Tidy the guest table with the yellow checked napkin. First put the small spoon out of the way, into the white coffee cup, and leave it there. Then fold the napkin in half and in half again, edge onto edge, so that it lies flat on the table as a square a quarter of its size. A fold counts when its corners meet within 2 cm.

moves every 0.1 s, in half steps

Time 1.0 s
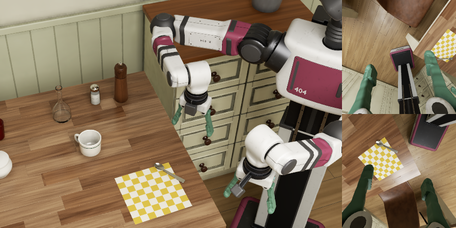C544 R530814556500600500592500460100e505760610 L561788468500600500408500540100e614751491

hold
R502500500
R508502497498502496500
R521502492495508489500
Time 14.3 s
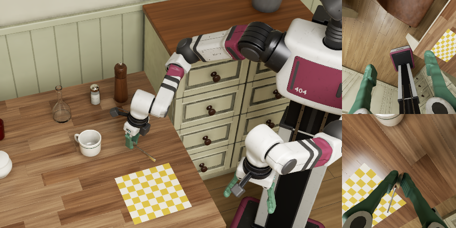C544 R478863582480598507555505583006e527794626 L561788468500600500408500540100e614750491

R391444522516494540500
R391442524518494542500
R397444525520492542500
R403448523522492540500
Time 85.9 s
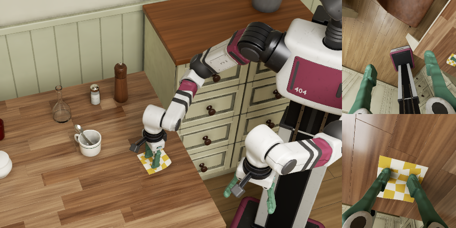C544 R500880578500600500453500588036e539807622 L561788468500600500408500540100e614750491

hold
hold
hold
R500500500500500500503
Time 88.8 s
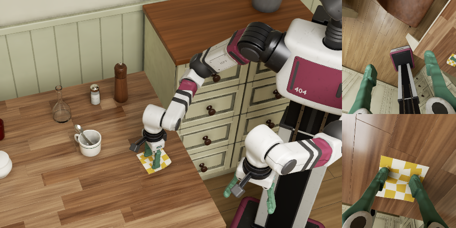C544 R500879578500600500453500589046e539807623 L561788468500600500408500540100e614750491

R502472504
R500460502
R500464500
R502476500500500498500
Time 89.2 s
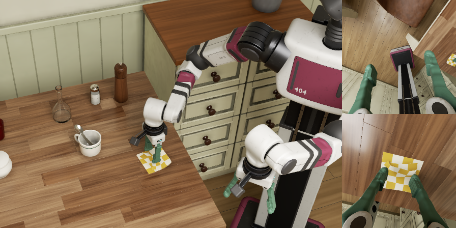C544 R500872579500600500454500589046e536802627 L561788468500600500408500540100e614750491

hold
R500496500
hold
hold
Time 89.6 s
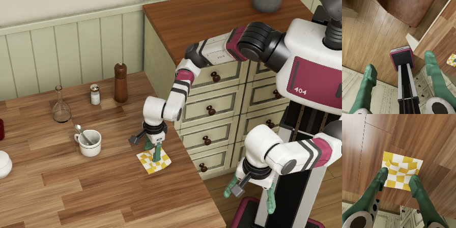C544 R500871578500600500454500589046e535800627 L561788468500600500408500540100e614750491

R502502498500512500484
R506502499500526500500
R510504497500548500500
R514506495500568500500
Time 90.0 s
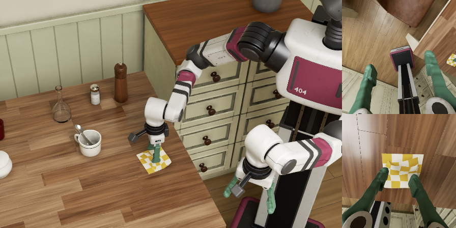C544 R502872578500600500481500598042e536801627 L561788468500600500408500540100e614750491

R518506496500582500500
R520508496500588500500
R519508494500590500500
R519506494500586500500
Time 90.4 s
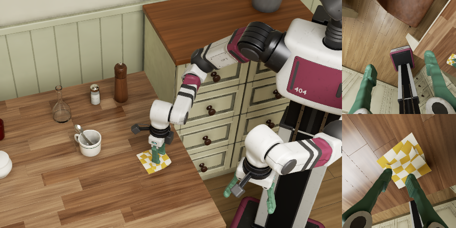C544 R506873577500600499546501589030e540805627 L561788468500600500408500540100e614750491

R516506496500572500500
R510506497500554500500
R506512499500528500500
R502518500
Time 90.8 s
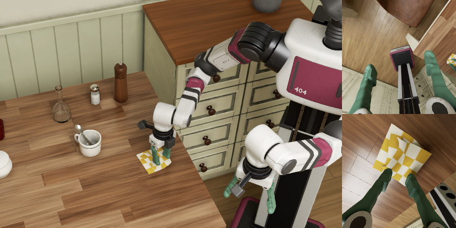C544 R508876576500600500572500569030e543807626 L561788468500600500408500540100e614750491

R500520500
R500520500500500500500
R500520500
R502518500
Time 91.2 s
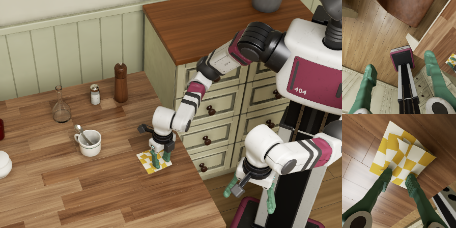C544 R508880576500600500572500569030e545810623 L561788468500600500408500540100e614750491

R500510500
R500508500500500500503
hold
R498508498500500498507
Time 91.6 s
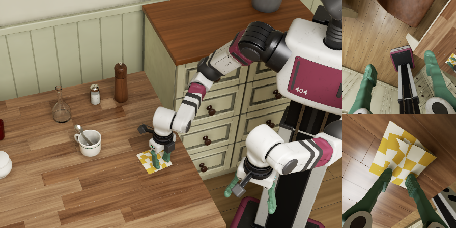C544 R508880576500600500572500569031e546811623 L562788468500600500408500540100e614750491

R496508496
R496508498498500500507
R498508498
R498508498500502500505
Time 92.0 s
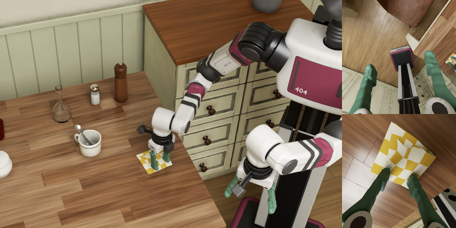C544 R507880575500600500572500569039e545811622 L562788468500600500408500540100e614750491

R498508498
R498508498498500498505
R498508498
R498508500500500500504
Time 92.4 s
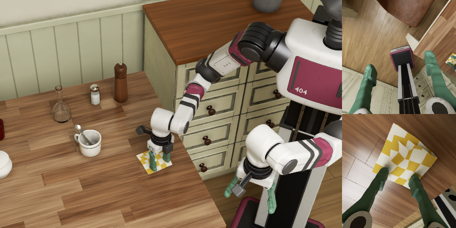C544 R506880575500600500572500569046e544811621 L562788468500600500408500540100e614750491

R498508498
hold
hold
R498508500
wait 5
R500506500
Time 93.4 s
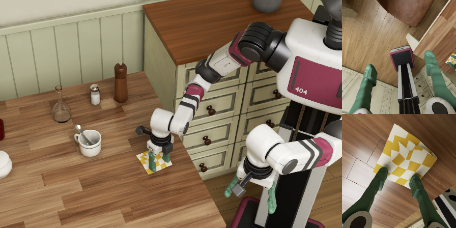C544 R506880575500600500572500569048e544811621 L562788468500600500408500540100e614750491

R500500500
R500490500
R500474500
R500464500
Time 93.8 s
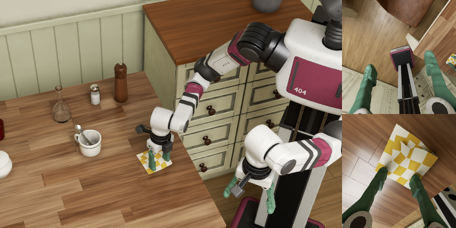C544 R506877574500600500572500569049e543809622 L561788468500600500408500540100e614750491

R502468500
R502478500
hold
R500498500
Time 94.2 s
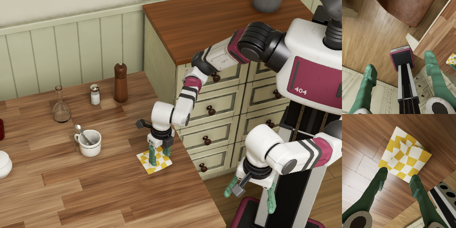C544 R506872575500600500572500569049e541806625 L561788468500600500408500540100e614750491

R500500500
hold
R500500500500502500488
R498500504500508500500
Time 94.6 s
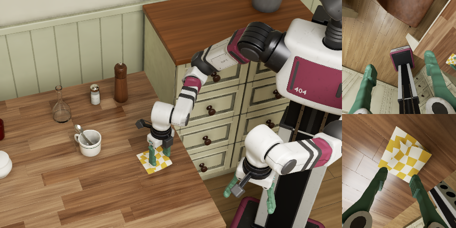C544 R506872575500600500573500569049e541806625 L561788468500600500408500540100e614750491

R497502510500516500500
R494504518500532500500
R490506523500546500500
R487508529500556500500
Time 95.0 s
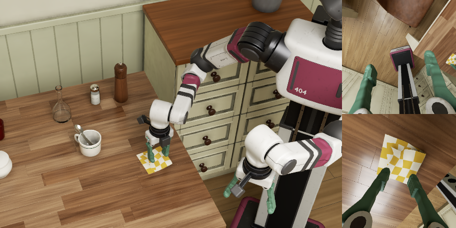C544 R505873578500600500587500550037e540804627 L561788468500600500408500540100e614750491

R487508533500562500500
R489504529500552500500
R494504522500538500500
R497508510500520500500
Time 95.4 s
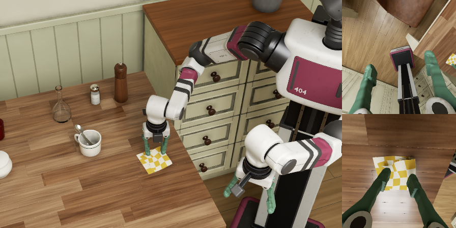C544 R502875584500600500599500512037e538800631 L561788468500600500408500540100e614750491

R500514502500506500500
R500518500
R500520500
R500522500
